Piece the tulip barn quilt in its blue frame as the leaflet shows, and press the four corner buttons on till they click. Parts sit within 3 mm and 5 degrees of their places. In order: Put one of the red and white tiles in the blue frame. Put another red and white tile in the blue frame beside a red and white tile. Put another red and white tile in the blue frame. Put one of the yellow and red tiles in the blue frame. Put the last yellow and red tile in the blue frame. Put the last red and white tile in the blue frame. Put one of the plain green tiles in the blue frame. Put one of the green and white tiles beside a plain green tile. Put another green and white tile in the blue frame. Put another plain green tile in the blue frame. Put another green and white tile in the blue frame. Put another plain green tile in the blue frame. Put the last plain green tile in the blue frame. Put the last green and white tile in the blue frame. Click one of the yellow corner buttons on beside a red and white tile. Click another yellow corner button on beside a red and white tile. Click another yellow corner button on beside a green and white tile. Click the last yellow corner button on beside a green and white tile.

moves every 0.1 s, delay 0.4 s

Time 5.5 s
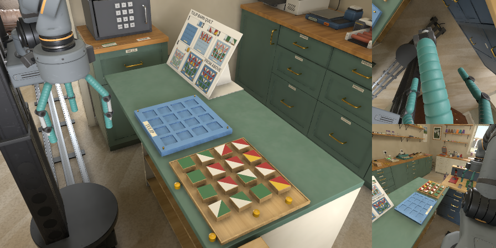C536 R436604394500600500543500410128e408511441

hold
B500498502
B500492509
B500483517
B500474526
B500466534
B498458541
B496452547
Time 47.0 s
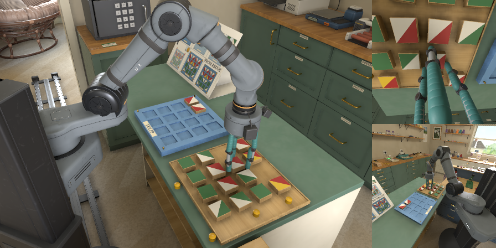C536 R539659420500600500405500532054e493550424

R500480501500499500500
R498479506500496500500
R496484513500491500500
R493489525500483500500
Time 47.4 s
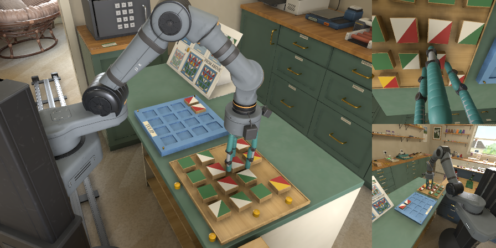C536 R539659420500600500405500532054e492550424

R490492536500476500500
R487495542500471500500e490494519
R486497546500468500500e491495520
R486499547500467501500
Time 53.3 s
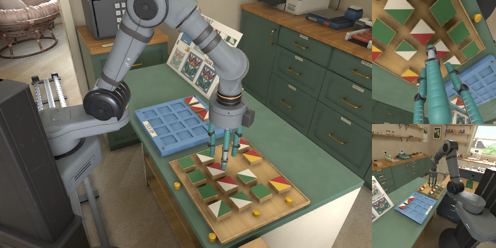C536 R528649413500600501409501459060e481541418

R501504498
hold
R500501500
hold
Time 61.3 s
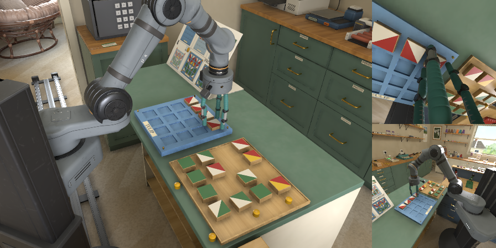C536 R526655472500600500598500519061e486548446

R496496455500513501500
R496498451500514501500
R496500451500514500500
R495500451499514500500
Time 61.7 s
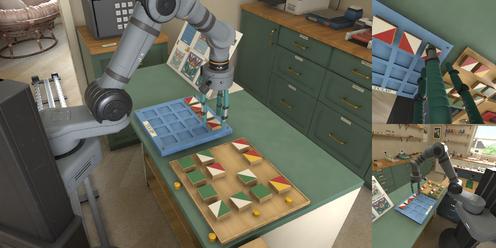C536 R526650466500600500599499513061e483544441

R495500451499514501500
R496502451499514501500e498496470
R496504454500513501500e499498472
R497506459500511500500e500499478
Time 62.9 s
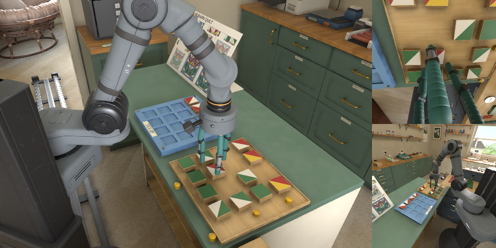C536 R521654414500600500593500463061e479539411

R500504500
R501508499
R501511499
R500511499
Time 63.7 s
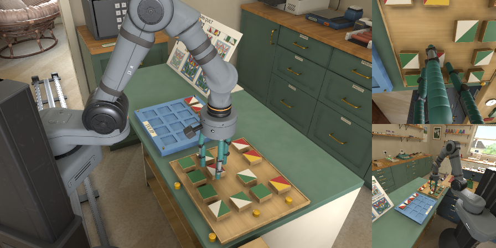C536 R521658414500600500593500464061e482540411

hold
hold
hold
R500498500
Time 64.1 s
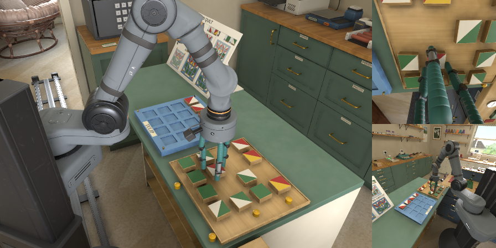C536 R521660414500600500593500464055e484541411

R500489500
R500479501500501500500
R498479506500503500500
R495484514500506500500
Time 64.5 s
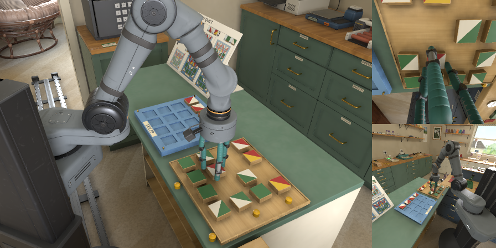C536 R521660414500600500593500464054e484541411

R492489527500512501500
R488492539500518501500
R486496546500521500500
R484498550500523500500
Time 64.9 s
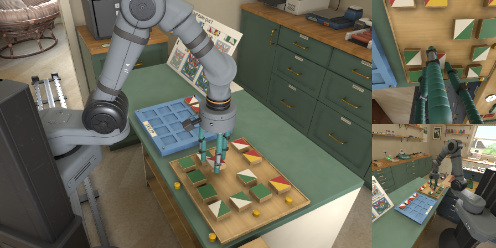C536 R521653415501600500592500462054e478538412

R483499550500524501500
R484499550501524501500
R484500551501523500500
R484500551501524500500
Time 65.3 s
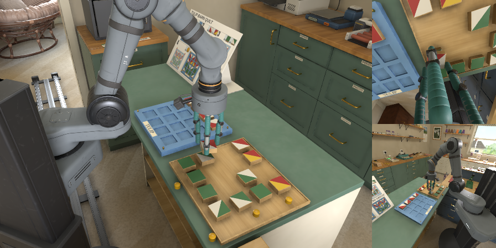C536 R515649433500600500577499437054e473536421

R483500551500524500500
R483500550500524500500
R484500550501524500500
R484500550501523500500
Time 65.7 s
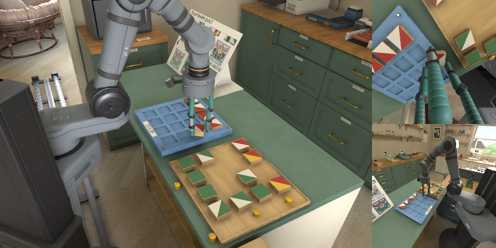C536 R508649455500600500550500413054e469536435

R484501550501523500500
R484501550501524500500
R485502547500523500500
R487503541500520499500
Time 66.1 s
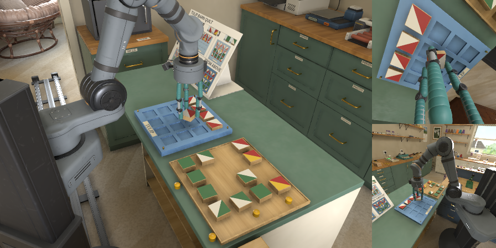C536 R501649478500600500515500401054e465538449

R490505530501514499500
R494506518501508500500
R498504508501504500500
R500503502
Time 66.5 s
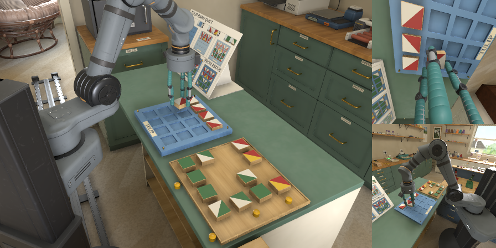C536 R494649499499600499480499402054e462541464

hold
hold
hold
R501507500500502500500
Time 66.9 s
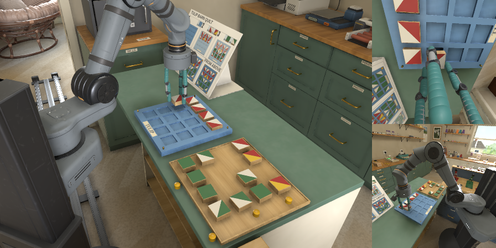C536 R492651506500600500469500405054e460544471

R501512500500503500500
R501510500
R500506500
R499504500
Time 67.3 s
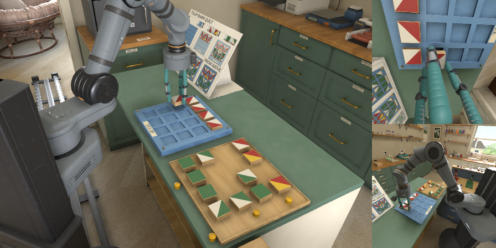C536 R492652506500600500468500405054e460544471

R500503500
hold
hold
R500500500
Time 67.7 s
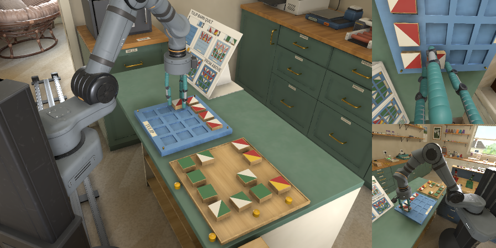C536 R492656506500600500466500406054e462545472

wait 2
R500501500
R500502500
R500502500
R500501500500500500510
R500500500500500500507
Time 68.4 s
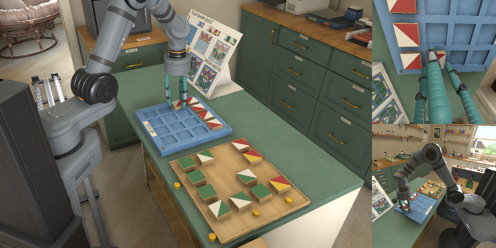C536 R492657506500600500466500406054e462546473

R500500500
hold
R500499500
R500489500
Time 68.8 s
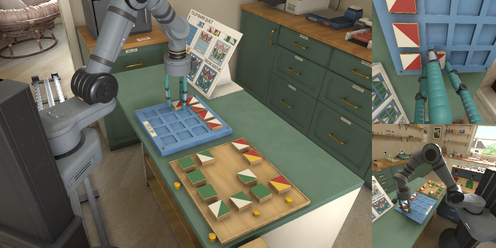C536 R492657506500600500466500406057e462546473

R501480499
R504482495
R509490489
R518495478
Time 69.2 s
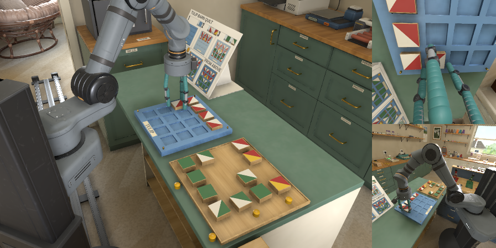C536 R492657506500600500466500406064e462546473

R526495469
R530496462
R532499459
R533500459
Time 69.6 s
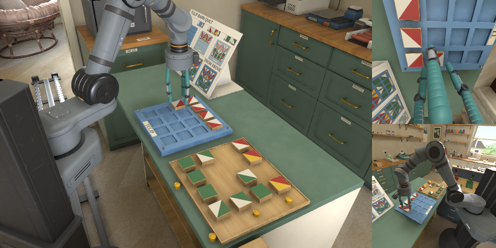C536 R495650503500600500466500406061e461543469

R534500459
R534500459
R533500459500499500500
R533500458
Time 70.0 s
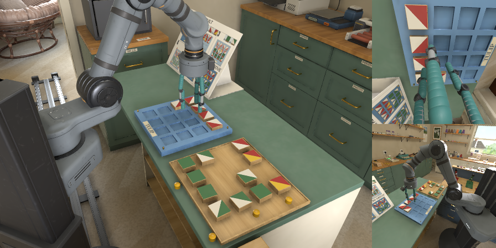C536 R508649486500600500466500406061e468542459

R534500458
R534500459
R534500459
R533501459
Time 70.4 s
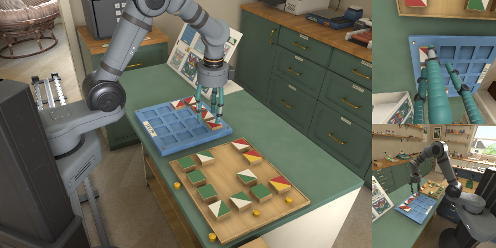C536 R523649467500600501467500406061e477543449

R532502459499499499500
R531504461
R528507466
R521510475
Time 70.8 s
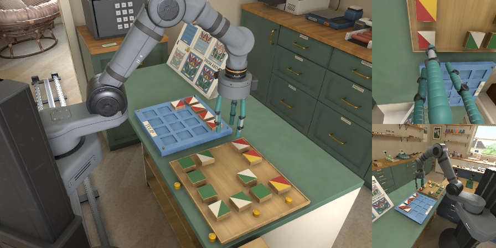C536 R538649449499600500467500406061e487546438

R512511485
R505508494
R502504499
hold
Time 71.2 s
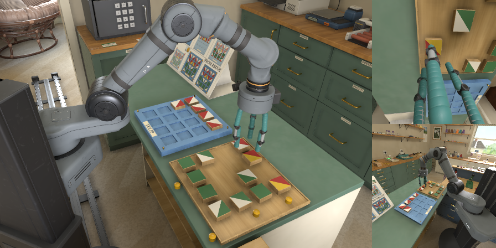C536 R551651433499600500468500405061e497552429

hold
R500500500
hold
hold
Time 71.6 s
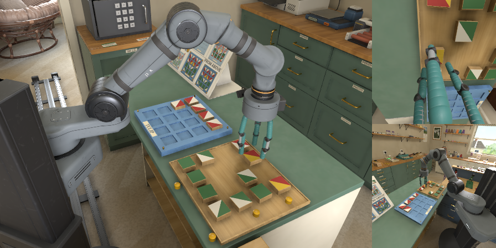C536 R553654430500600500468500405061e500555426

R501503499
R501507498
R501511498
R500512499
R500508500
hold
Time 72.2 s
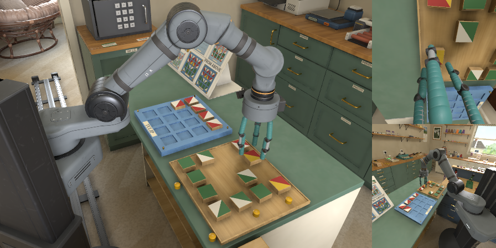C536 R553655430500600500468500405061e501555426

R500501500
R500500500500500500484
R500500500
hold
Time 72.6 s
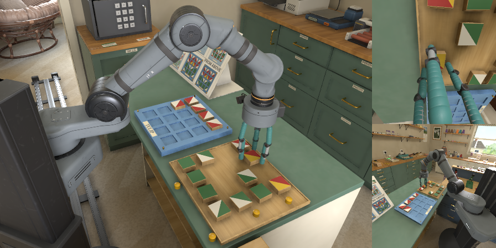C536 R553659430500600500468500405061e502557426

hold
hold
hold
R500498500
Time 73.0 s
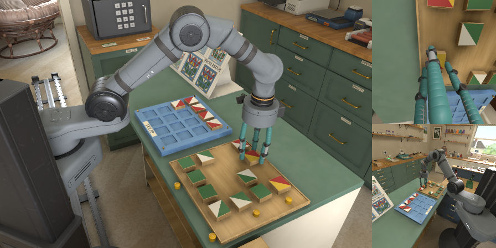C536 R553659430500600500468500405055e502557426

R500489500
R499480501
R495480504
R491484510
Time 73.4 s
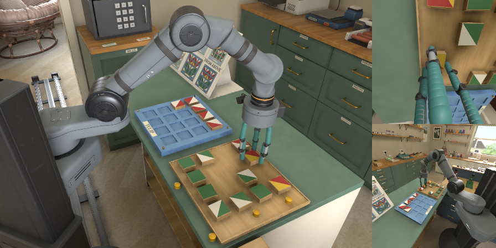C536 R553659430500600500468500405054e502557426

R483489521
R474492530
R469495536
R467497538e478487519
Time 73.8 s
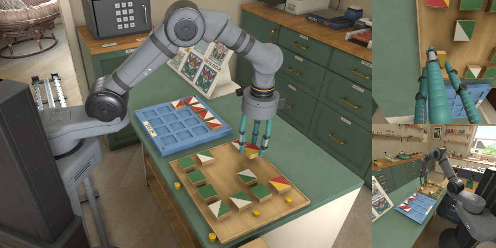C536 R552653430500600500468500405054e499554426

R466499539
R466500539
R466500540
R466499540
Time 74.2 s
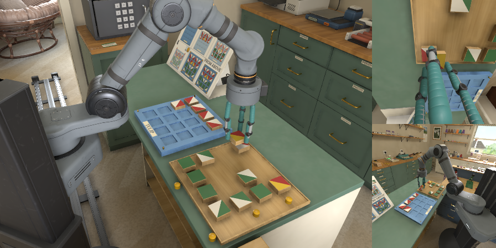C536 R541649444501600500468500405054e491548434

R466499538
R466500538
R466501539
R466501539
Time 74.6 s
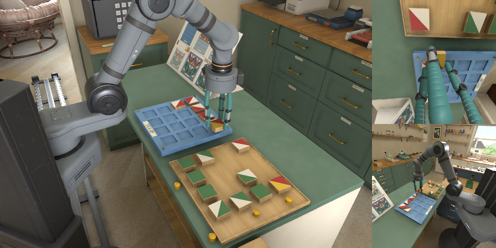C536 R526649462501600499468500405054e481544443

R468502537501499501500
R472503532
R480505523
R488506514
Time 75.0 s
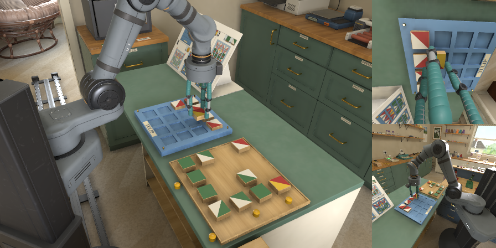C536 R511649479501600499468500405054e471541453

R495505507
R499503502
R500501500
R500501499
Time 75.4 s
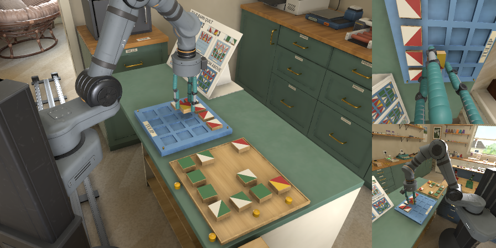C536 R500651491500600500469500405054e465541461

hold
hold
hold
R500505500500501500500
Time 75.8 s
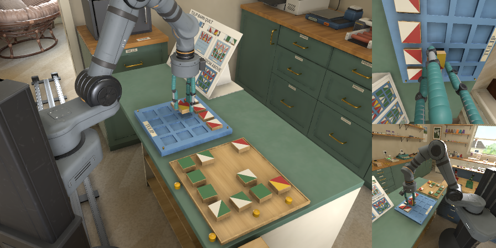C536 R499652492500600500469500405054e464542462

R499510500
R499510500500501500500
R500507500
R500504500
R500503500
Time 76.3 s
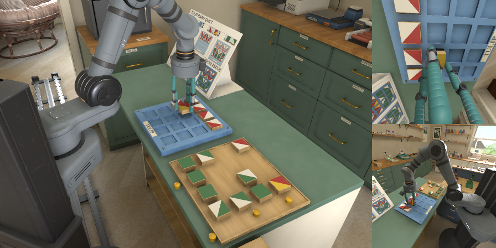C536 R499653492500600500468500405054e465542463

hold
hold
R500500500
hold
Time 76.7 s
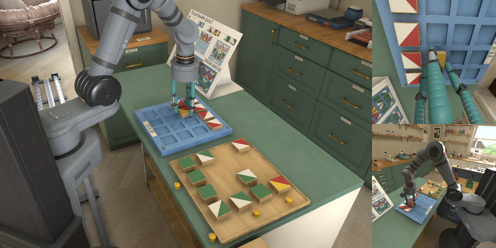C536 R499656492500600500467500405054e466543464

hold
R500501500
R500502500
hold
R500501500500500500510
R500500500500500500507
hold
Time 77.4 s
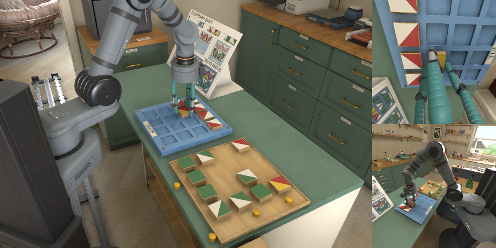C536 R499657492500600500468500405054e466544464

R500500500
R500499500
R500490500
R500481499
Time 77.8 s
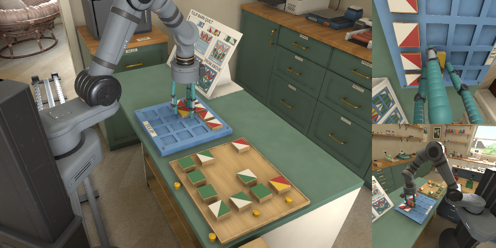C536 R499657492500600500467500405061e467544464

R503482495500498500500
R508489489500495500500
R517494478499490500500
R523496469499485500500
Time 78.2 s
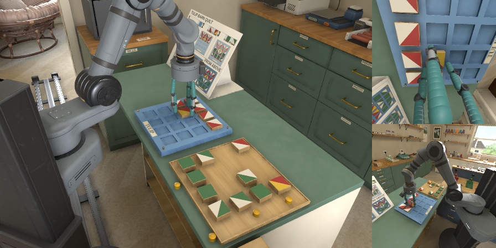C536 R499654492500600500468500405061e466543464

R527497462500482500500
R530498459500481500500
R530499459500480500500
R530500459500480500500
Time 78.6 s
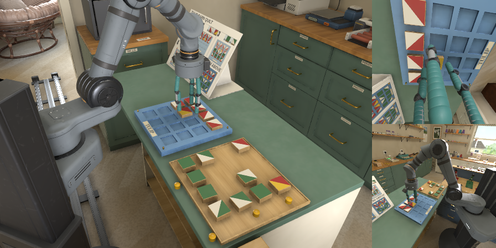C536 R504650485500600500479500402061e466541458

R530500459500480500500
R530500458499480500500
R531500458499480499500
R530500459500480499500
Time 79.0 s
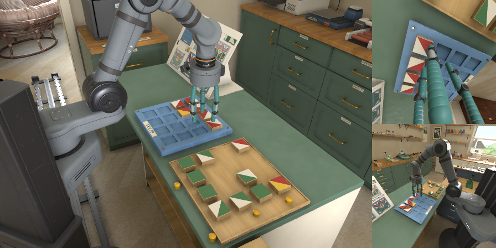C536 R517649468500600500508500400061e473541448

R529501459500480500500
R530500459500481500500
R531500459500481499500
R530500459500480499500
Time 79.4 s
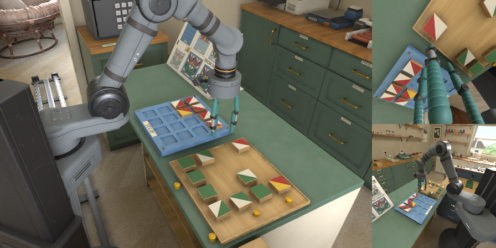C536 R530649449500600500538500408061e482543436

R529501459500480499500
R530501459500480499500
R530501458499480499500
R530502459499480499500
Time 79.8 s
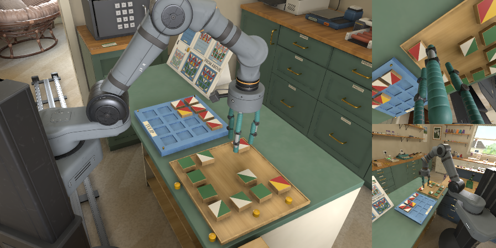C536 R543649431499600500564501423061e492547425

R528504462500481499500
R525507466500484499500
R518510475500488499500
R511511485500492499500
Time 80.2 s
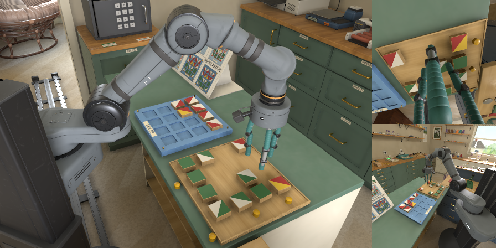C536 R556649413500600500584500446061e501554413

R506507494
R502504498
hold
hold
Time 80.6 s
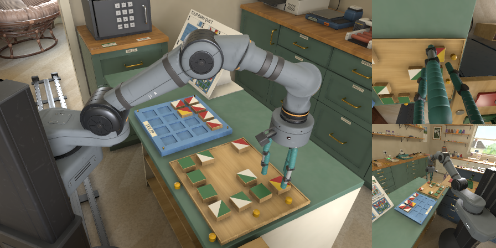C536 R566653399499600501594501466061e509564404

R500500501
hold
hold
hold
